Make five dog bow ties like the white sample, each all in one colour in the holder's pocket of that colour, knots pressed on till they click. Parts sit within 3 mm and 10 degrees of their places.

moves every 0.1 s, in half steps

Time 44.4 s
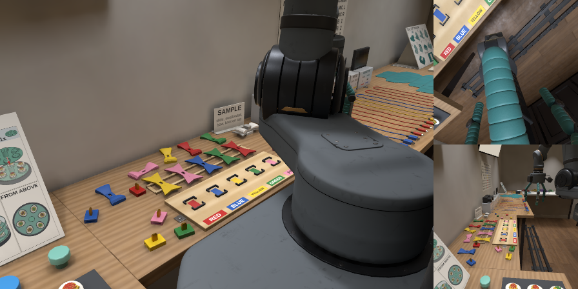C525 R551571419500600499573501569128e535460376

R500500500500500500460
R490498500500500500460
R475496502500500500460
R451492502500500500460
R427488501500500500460
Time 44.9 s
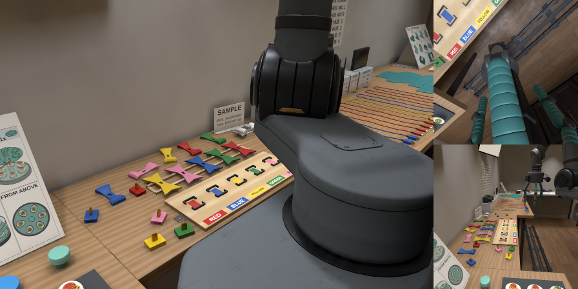C525 R543570420500600499573501569103e533460375

R410484503500500500460
R400484503500500500460
R396482504500500500460
R396482504500502502467
R396482504
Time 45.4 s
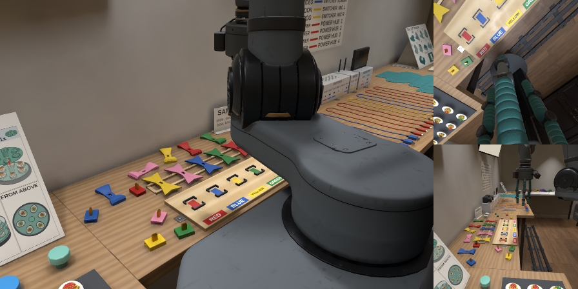C525 R516565421501600499573500568057e520460371

R396484504
R396484502
R396482502
R398482505502500502500
R398482505
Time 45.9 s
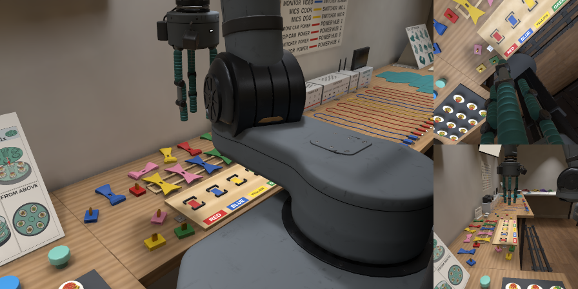C525 R488561422501600499574500568047e508461372

R396484504
R396484504
R396482504
R396482502502502502500
R398482503
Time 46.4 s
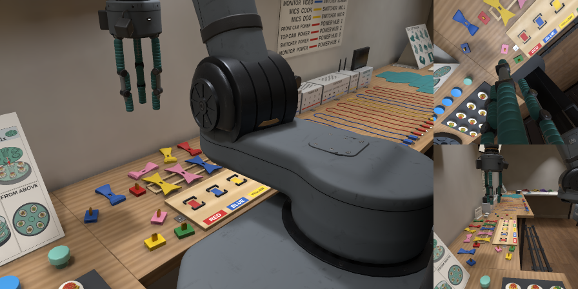C525 R460556423501600500574500567047e494465375

R398482505
R396486504
R396490504
R400496505
R408504504
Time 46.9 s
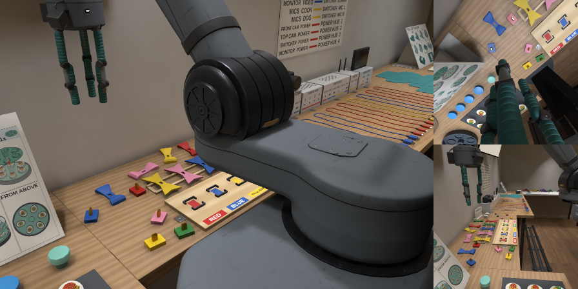C525 R433553424501600500574499567047e476475381

R428508504
R451508504
R473506503500502502500
hold
hold
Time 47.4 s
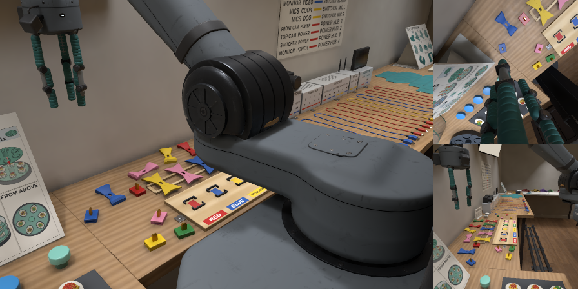C525 R424555424500600500575500566047e467484385

R500498502
hold
hold
R500502500
R502510500e500508498
R502518500e500518498
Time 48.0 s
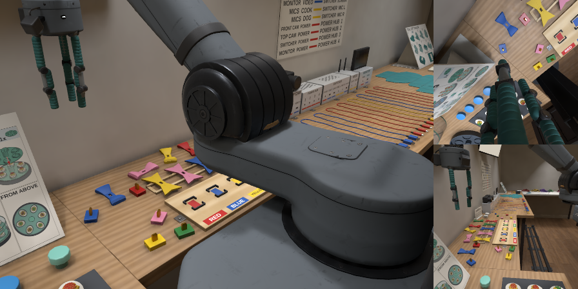C525 R424556424500600500575500566047e467485385

R500528500e500530498
R498536500e500536498
R500546500e500540500
R500552500e500540498
R500548500e500540498
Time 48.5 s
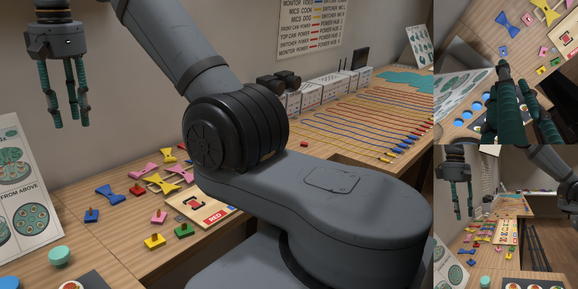C525 R424568424500600500575500566047e467494384

R500540500e502540500
R500538500e502540500
R500540500e500540500
R500540500e500540498
R500542500e500540500
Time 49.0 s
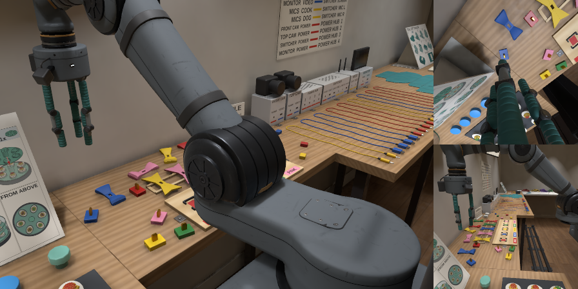C525 R424579424500600500575500566047e467505384

R500540500e500540500
R500538500e500540500
R500540500e500540500
R500540500e502540500
R500538500e502540500
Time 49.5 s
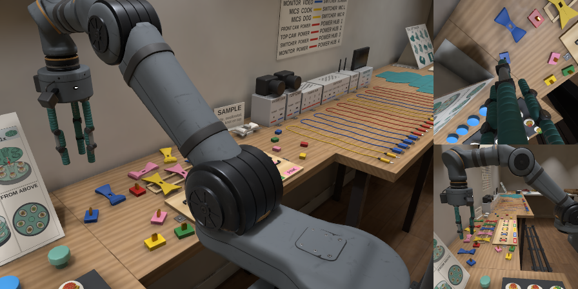C525 R424590424500600500575500566047e467516384

R500540500e500540498
R500540500e500540498
R500540500e500540500
R500538500e500540500
R500538500e500540500
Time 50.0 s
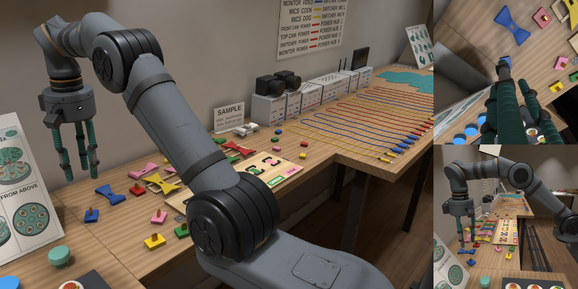C525 R424601424500600500575500566047e467527384

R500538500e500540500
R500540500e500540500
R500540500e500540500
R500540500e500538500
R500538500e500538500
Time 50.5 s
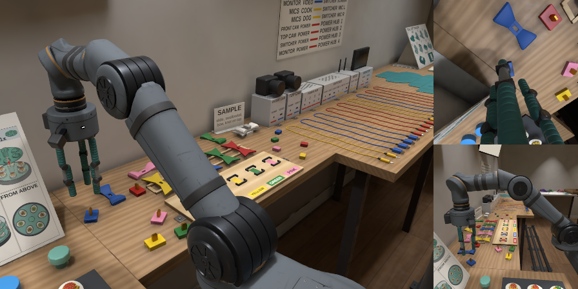C525 R424611424500600500575500566047e467537384

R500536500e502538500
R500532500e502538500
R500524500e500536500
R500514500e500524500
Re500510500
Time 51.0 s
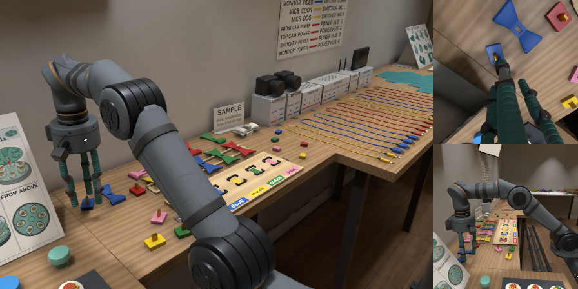C525 R424617424500600500575500566047e467546385

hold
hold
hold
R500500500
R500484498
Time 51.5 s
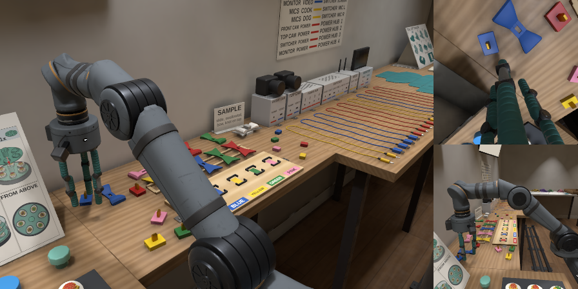C525 R424617424500600500575500566047e467547385

R497468495
R475462477
R453468455
R438480438
R436492436
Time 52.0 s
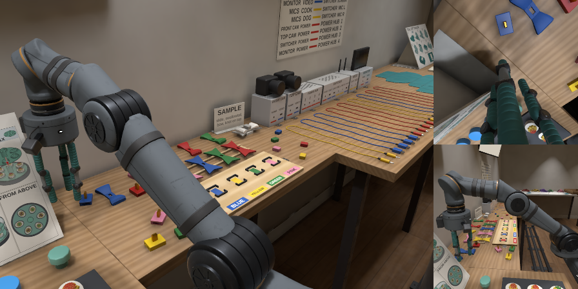C525 R414609414500600500575500566046e461551382

R450498451
R465500468e459554491
R482500485e474542498
Re490520500
hold
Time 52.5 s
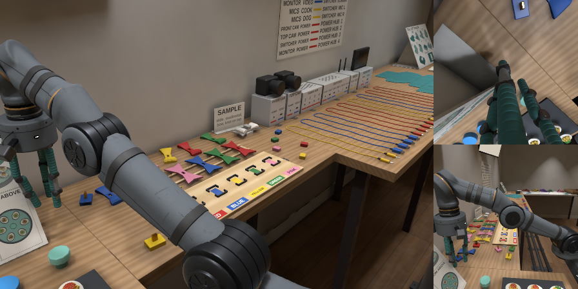C525 R407609408500600500575500566045e452561380

hold
hold
B500494500
B500483500
B501471500
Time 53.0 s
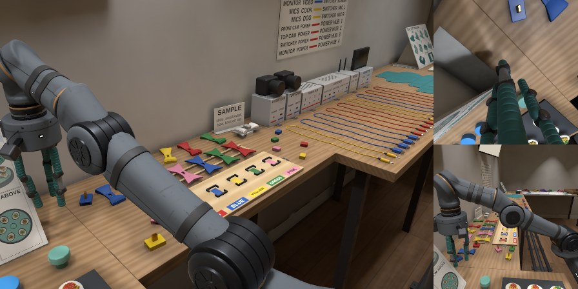C525 R410609411500600500575500566046e454561382

B501460500
B501450501
B501443501
B501438501
B501435501
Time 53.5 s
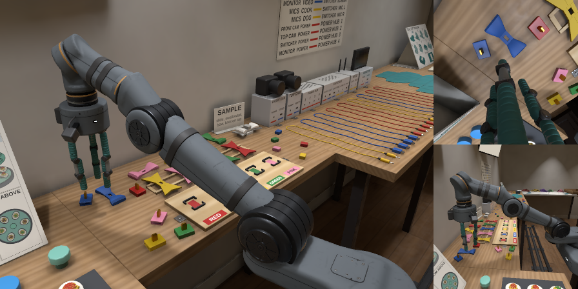C525 R431609432500600500575500566047e473561401

R500500500 B501434501
B501435500
B501439500
B501446501
B501454501
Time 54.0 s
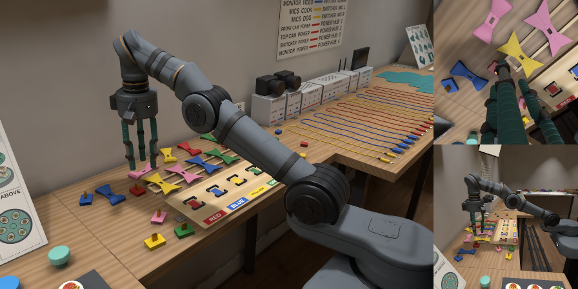C525 R454609455500600500575500567047e497561424

B500464501
B500475500
B500487500
hold
hold
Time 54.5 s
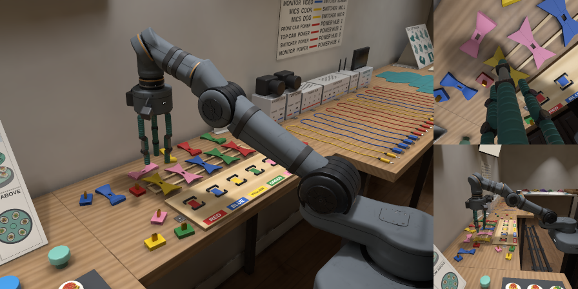C525 R460609461500600500575500567047e505561433

hold
hold
hold
hold
hold
R490502496502492502480e498484475
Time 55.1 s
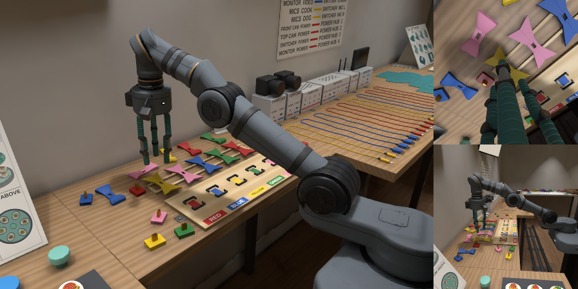C525 R460609461500600500575500567047e505561432

R481504491505482507500e494478454
R467504480508468512500e493484444
R455506478510456514500
R449508477513450517500
R446510474513446519500
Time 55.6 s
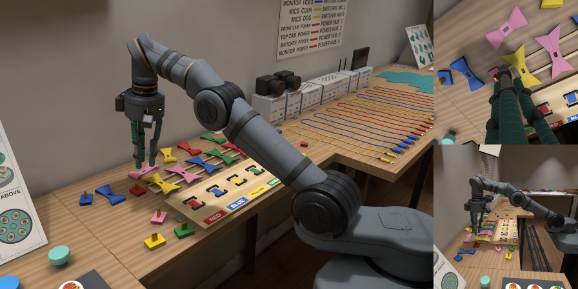C525 R451611456489599504550502587027e504557419

R443508468513444519500
R444508472513444519500
R444508474513446520500e499514471
R444508472513446520500e500514476
R446508470513444519500e499510484
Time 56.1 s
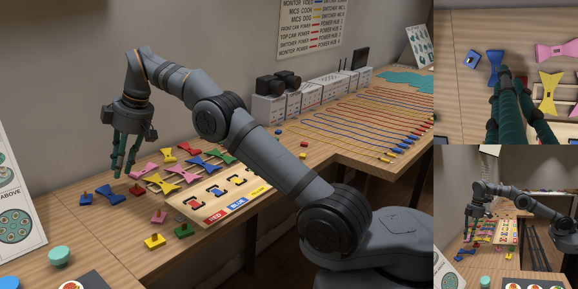C525 R436613448469595504500496600027e504560410

R448508473513444519500
R446510472513446520500
R444510470511446520500
R445510468511448518500
R452508475511454516500
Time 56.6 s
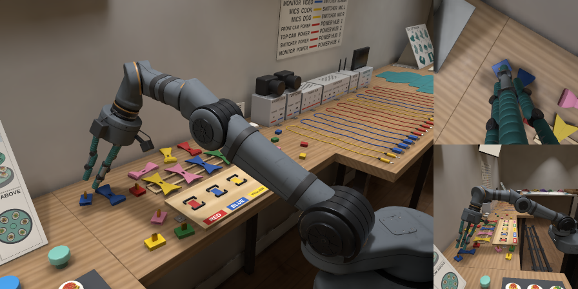C525 R422616440453588494453481586027e502564410

R465506480508464514500
R478504488505478509500
R489502494501490504500
hold
hold
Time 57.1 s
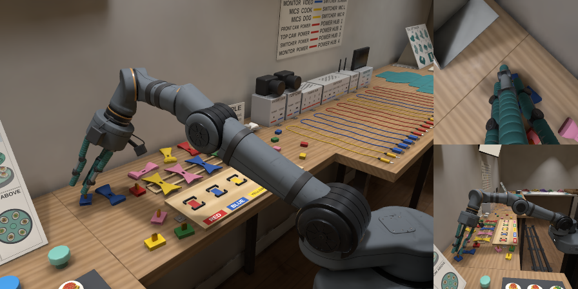C525 R416617437449585488439474575027e500566412

hold
R497508506
R494518509
R494526509
R497528504
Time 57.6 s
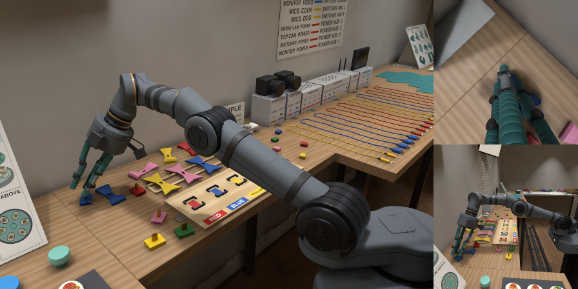C525 R415621439449585488439474575027e499568413

R500522500
R500514500502500500484
R498508502
hold
hold
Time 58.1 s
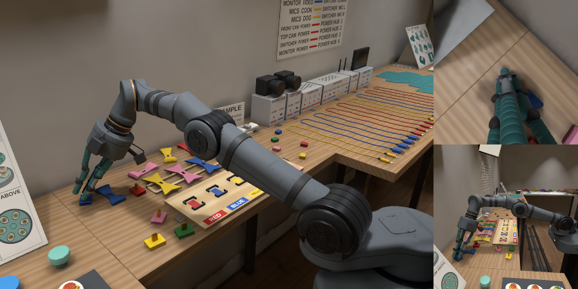C525 R415624438449585489439474575016e499570412

R500500500
hold
R500500500500500500495
hold
hold
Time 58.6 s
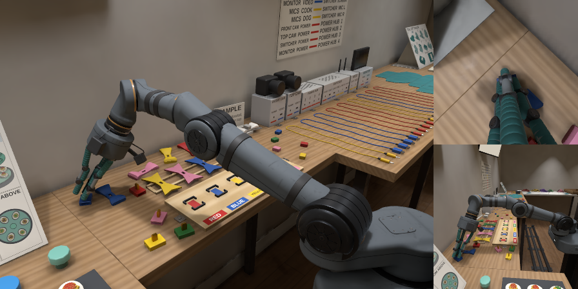C525 R415624438449585489439474575015e499570412

R500482498
R502466498500502500500e500486502
R516458503498510500500e512484490
R532462505498524498500
R546474506499540496500
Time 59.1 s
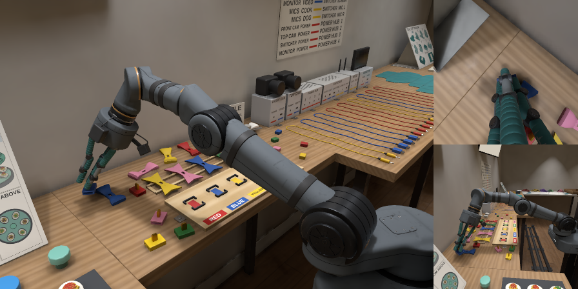C525 R419615439448585494449475582015e502566409

R556488506497552493500
R563496509497558493500
R569500512497560491500
R569500512497560491500
R569500510497560491500
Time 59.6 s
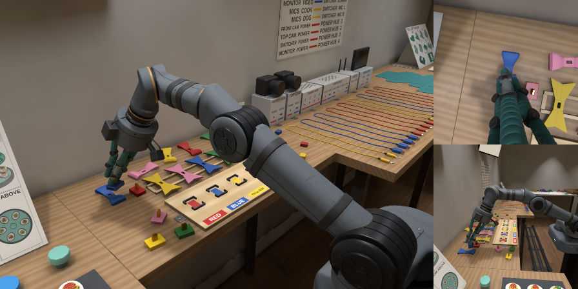C525 R436614442456588518497478598015e513561393

R569500510497560493500
R571500510497560493500e523496463
R571498510497560491500
R569498510497560491500
R569498510497560491500
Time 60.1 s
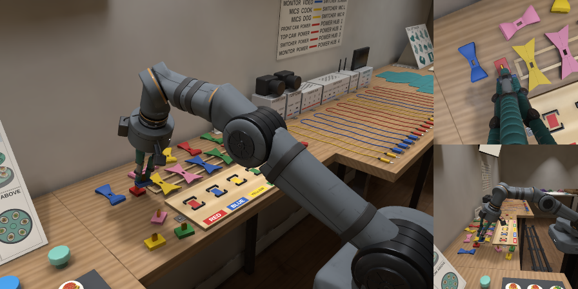C525 R455613445476590535547479586015e519559384

R572500508497560493500
R572500508497560493500
R572500508497560493500
R570500506497562491500e487500506
R570500506495562491500
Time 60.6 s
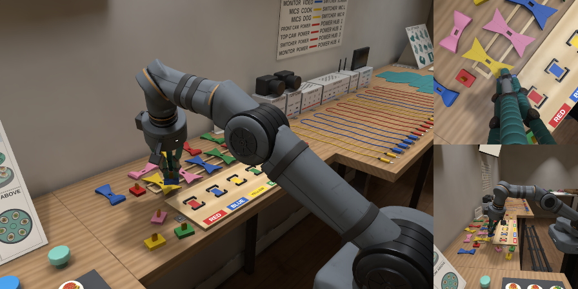C525 R474613447502592540585477548015e519557383

R566502507495560493500
R564502507497560493500
R566504505497560493500
R570506504497558493500
R572510506497556493500
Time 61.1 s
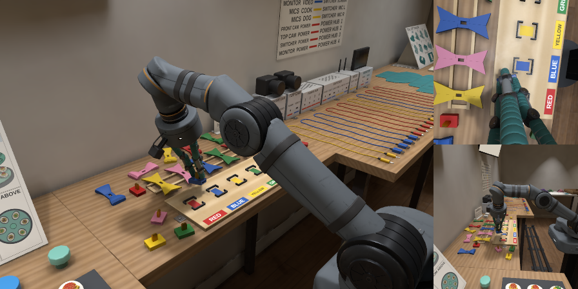C525 R492613448526592529596473498015e517556388

R566512505497552493500e498508534
R548512502497538495500
R528508501498524498500
R514502500498512498500
hold
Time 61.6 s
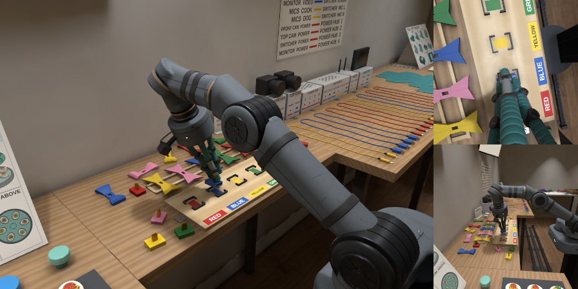C525 R502615449535592520592470474015e518557394

hold
hold
R505502495
R511508494500502500500
R511514494
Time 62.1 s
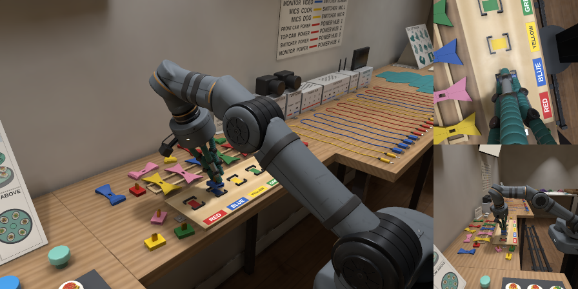C525 R503616448535592519592470473015e519557393

R507518497
R501514504500500498500
R501508508
R499506504508500499500
R500506498516500499500
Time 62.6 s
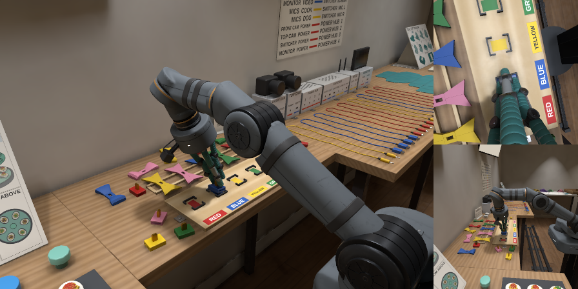C525 R504619449536590523591470472015e519559393

R499504494521498498500
R499504494519500497500
R499504494517500497500
R499502494514500498500
R499502496
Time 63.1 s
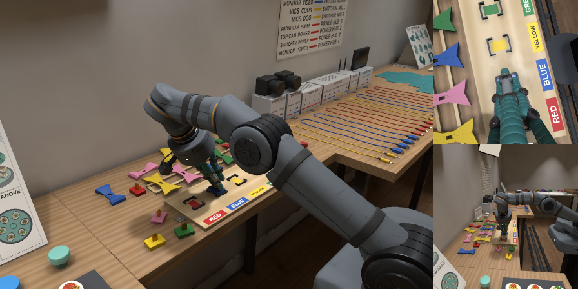C525 R503620447538585537591473468015e522562384

R500502498502500498500
hold
hold
R500500500500500500510
hold
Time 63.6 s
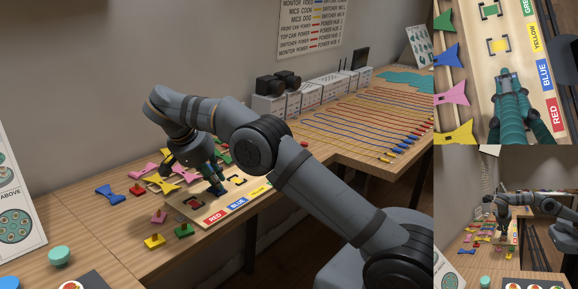C525 R504620447539584537591473468019e521562383

hold
hold
R500500500
R500486500
R496470497498500502523
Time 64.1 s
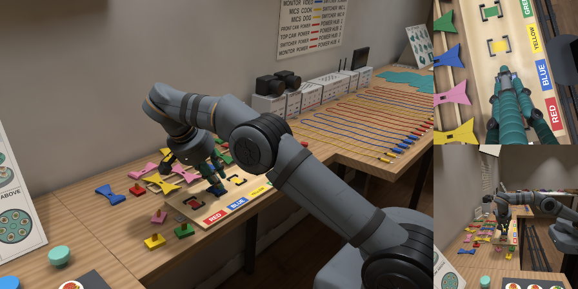C525 R503618447538585537591473468025e521561383

R486462489493494503500
R471468481489486506500
R458486470484480509500e499486496
R449502465480474513500e496494499
R444508462478472512500e494500501
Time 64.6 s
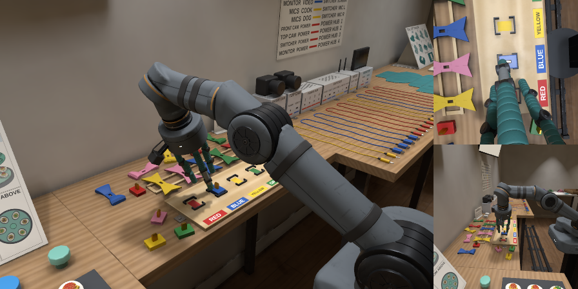C525 R493614440526592530597477487048e521556383

R444510462478472512500e491496503
R444510462478472512500e493496507
R446508462475474514500
R444510462475474514500
R444510462477474514500
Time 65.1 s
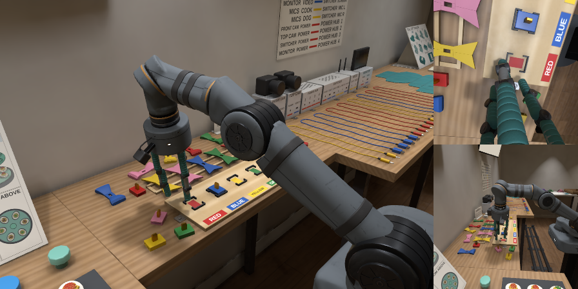C525 R478616429509599513598489516048e518556384

R448510462480474513500
R453508465482476511500
R466506476484482509500
R476504484489490506500
R489502492495496503500
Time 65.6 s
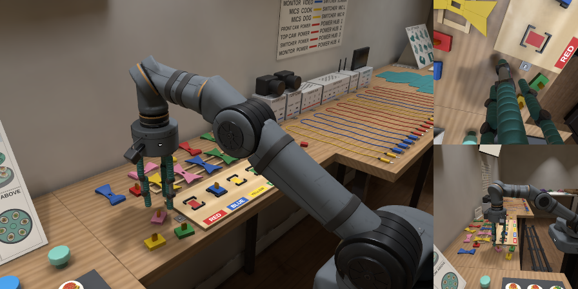C525 R469618422501600500595499533048e514556387

hold
R502500500500500502500
R502500502
hold
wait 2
R498500500
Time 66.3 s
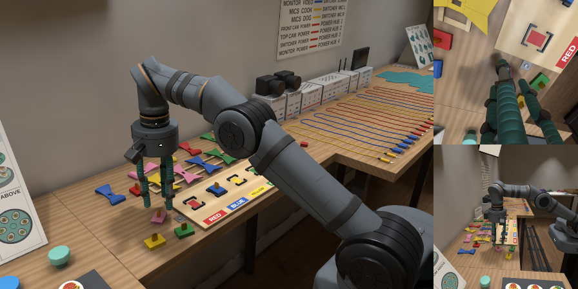C525 R469618422500600500594500533048e515556387

hold
hold
hold
R500512500
R500526500
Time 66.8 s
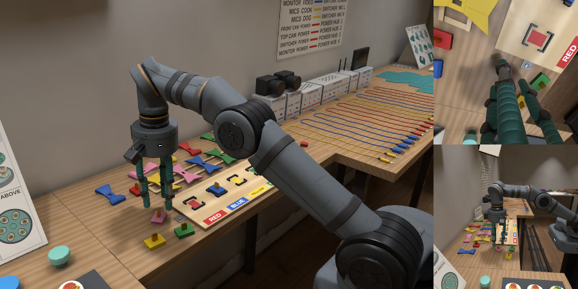C525 R468619422500600500594500533048e515557387

R500536500500500498500e498526498
R500536502e493528503
R498530500
R500518500500500500484
R502508500
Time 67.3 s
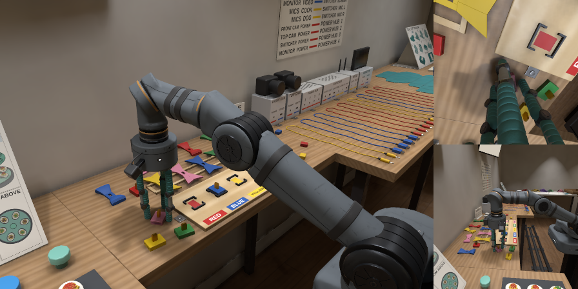C525 R468627422501600500594499533048e514562387

hold
R500500502
hold
hold
R500500500500500500495
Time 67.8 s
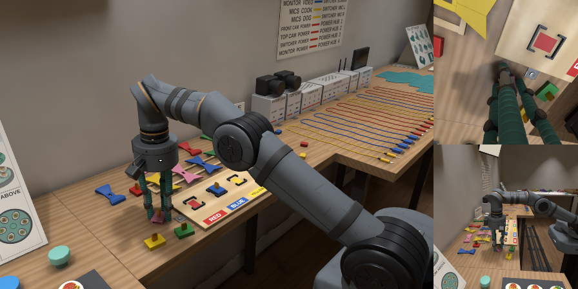C525 R468627423501600500594499533036e514562387

hold
hold
R500484500
R502464502500498500500
R514446513500496500500
